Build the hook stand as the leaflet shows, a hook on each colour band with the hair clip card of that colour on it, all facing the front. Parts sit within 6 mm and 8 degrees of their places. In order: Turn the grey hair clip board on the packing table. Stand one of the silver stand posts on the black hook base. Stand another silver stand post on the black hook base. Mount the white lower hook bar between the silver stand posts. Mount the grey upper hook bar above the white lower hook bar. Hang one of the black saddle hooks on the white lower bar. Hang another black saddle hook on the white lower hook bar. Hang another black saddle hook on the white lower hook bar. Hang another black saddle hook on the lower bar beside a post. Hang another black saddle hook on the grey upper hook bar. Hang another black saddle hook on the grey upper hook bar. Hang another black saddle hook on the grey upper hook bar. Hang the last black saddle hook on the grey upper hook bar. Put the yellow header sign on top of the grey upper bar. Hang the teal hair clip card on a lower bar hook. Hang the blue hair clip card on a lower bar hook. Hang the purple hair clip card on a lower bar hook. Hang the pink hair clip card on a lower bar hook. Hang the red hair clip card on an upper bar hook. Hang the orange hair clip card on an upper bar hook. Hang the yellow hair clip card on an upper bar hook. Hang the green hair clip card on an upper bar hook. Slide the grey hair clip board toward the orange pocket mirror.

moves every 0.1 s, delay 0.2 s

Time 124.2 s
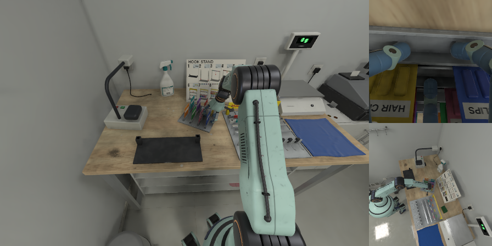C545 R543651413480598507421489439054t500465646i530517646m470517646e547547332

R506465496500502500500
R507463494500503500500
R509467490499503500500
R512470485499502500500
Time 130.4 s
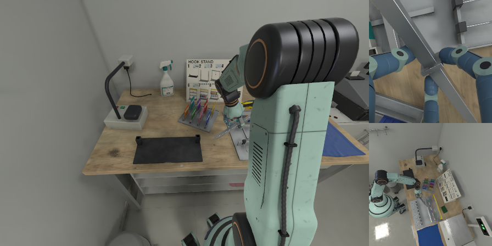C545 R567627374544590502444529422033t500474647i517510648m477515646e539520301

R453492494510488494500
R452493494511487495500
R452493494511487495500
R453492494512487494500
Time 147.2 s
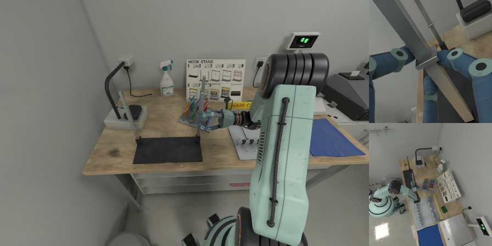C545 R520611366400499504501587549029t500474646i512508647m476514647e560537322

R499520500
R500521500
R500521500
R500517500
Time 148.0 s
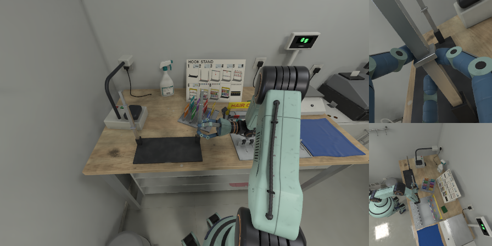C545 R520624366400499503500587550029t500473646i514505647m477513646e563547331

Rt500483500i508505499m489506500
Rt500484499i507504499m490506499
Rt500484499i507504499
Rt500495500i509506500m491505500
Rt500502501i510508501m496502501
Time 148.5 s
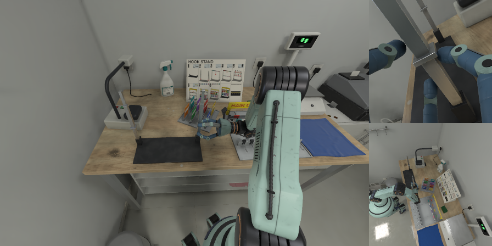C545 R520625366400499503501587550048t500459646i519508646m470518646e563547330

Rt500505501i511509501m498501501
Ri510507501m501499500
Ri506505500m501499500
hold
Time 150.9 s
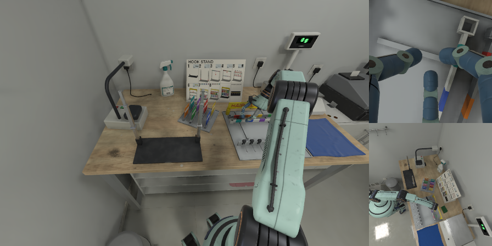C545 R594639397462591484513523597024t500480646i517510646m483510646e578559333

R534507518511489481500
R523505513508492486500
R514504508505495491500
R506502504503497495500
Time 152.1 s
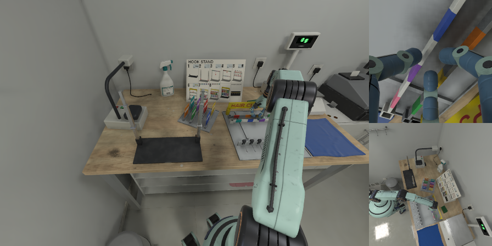C545 R615646408499600500496500600024t500480646i517510646m483510646e577558333

R500510499
R500505500
hold
R500500500
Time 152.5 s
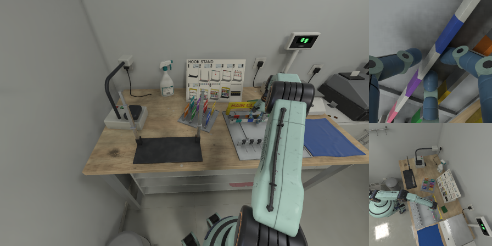C545 R615652407499600500496500600024t500480646i517510646m483510646e577560334

hold
Rt500504500i496498500m504497500
hold
Rt500504500i496498500
Rt500504500i496497500m504498500
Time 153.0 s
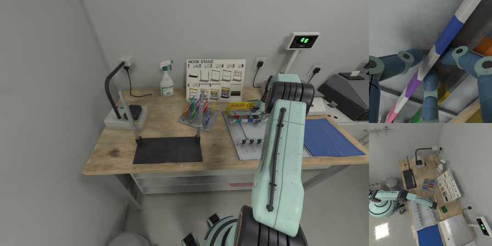C545 R615652407499600500496500600020t500482646i516509647m485509647e577560334

Rt500504500i496497500m504498500
Rt500504500i496497500m504498500
Rt500499500i495497500m505497500
Ri495497500m500499500
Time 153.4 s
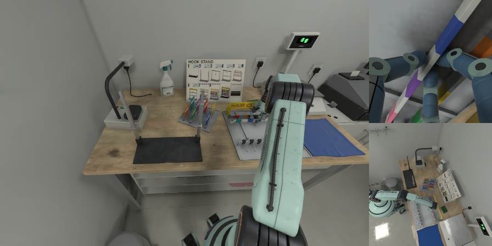C545 R615652407499600500496500600011t500487647i511507647m489507647e577560334

Ri495496500
Rt500501500i498498499m502498499
Rt500512494i486492490m515491491
Rt500522488i475485479m527485480
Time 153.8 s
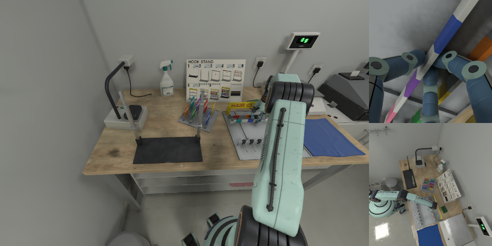C545 R615652407499600500496500600008t500485647i507505648m490506647e577560334

R500499500t500528482i469481470m532482471
R500496500i470482471
R499492500
R499485500
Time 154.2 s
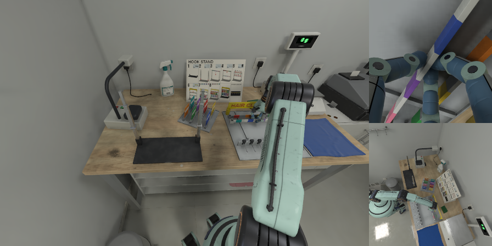C545 R615651407499600500496500600000t500488646i505504645m495504645e577560334

R497479499
R488475496
R478472494
R469469491
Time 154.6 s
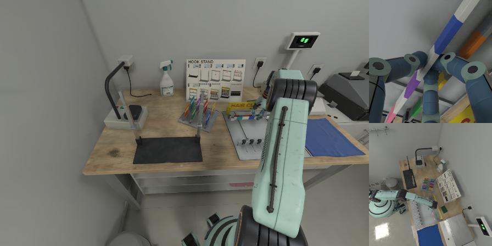C545 R614644407499600500496500600000t500488646i505504645m495504645e576557333

R462469489500500500500
R459469489
R460469489500500500500
R459468488
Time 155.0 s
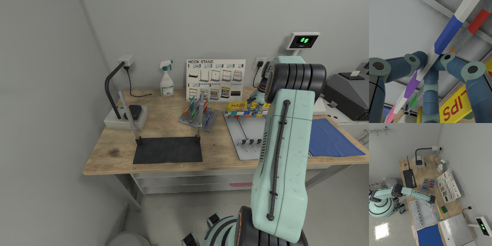C545 R597629402500600501496499600000t500488646i505504645m495504645e565541325

R459468488
R459469489
R459469489
R459468488
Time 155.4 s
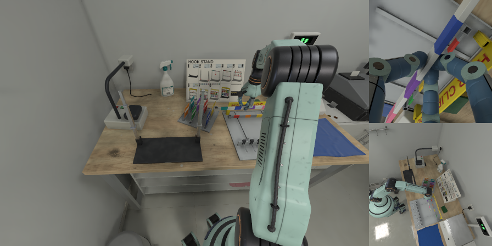C545 R579615397500600501496499600000t500488646i505504645m495504645e554530316

R460469488
R460469489
R459469489
R459468489
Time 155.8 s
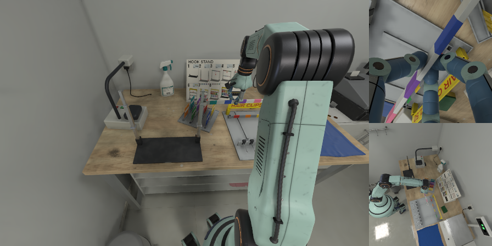C545 R563603393500600501496499600000t500488646i505504645m495504645e548524309

R459468489
R460469489
R459469489
R460469489
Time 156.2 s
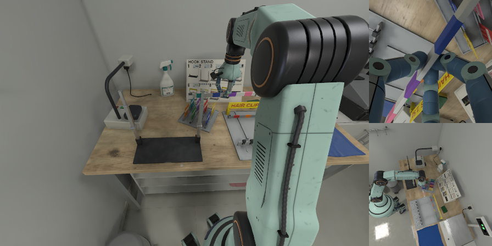C545 R545589388500600501496499600000t500488646i505504645m495504645e542520301

R459469488500500500500
R460470489
R459470489
R458473488500500501500
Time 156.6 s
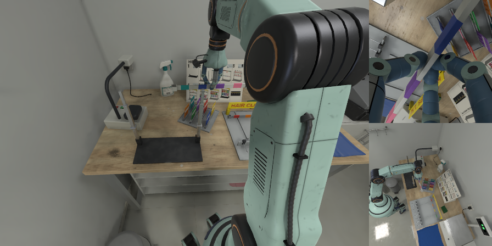C545 R527575383501600501496499600000t500488646i505504645m495504645e537517296

R457477487
R457483486
R456490485
R454497484499500501500
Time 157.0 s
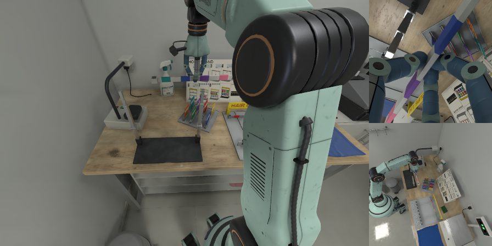C545 R506564376501600501496499600000t500488646i505504645m495504645e532517294

R453502483
R458505484499500501500
R465506486
R476504490499500501500
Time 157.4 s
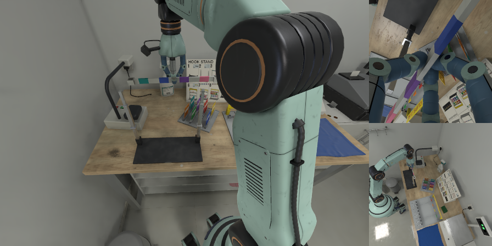C545 R486564369501600500496500600000t500488646i505504645m495504645e526518293

R486502495
R494501498
hold
hold
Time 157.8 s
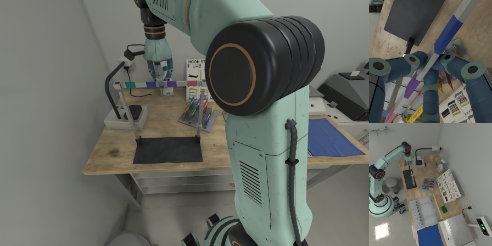C545 R479565366500600500496500600000t500488646i505504645m495504645e524519293

R500501500499500500500
R499503500
R499506501499500500500
R500508501499500501500
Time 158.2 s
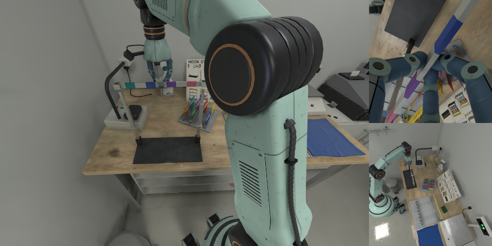C545 R479565366500600499496501600000t500488646i505504645m495504645e524519293

R501511501499500501500
R500515501499500500500
R500524500
R500532500
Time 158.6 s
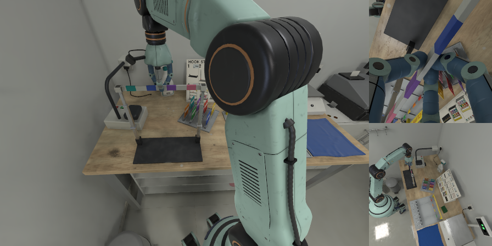C545 R478570366499600497496503600000t500488646i505504645m495504645e524519294

R500532500
R500529500
R500526500
R500526500
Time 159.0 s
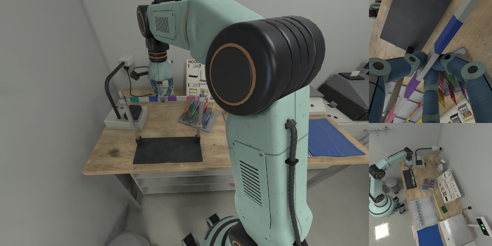C545 R478583366500600497496503600000t500488646i505504645m495504645e524519293

R500531500
R500536500
R500539500
R500539500
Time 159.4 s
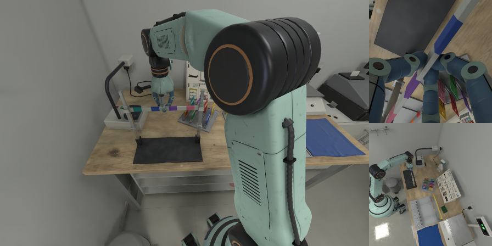C545 R479596366500600497496503600000t500488646i505504645m495504645e524519294

R500535500
R500529500
R500520500
R500512500
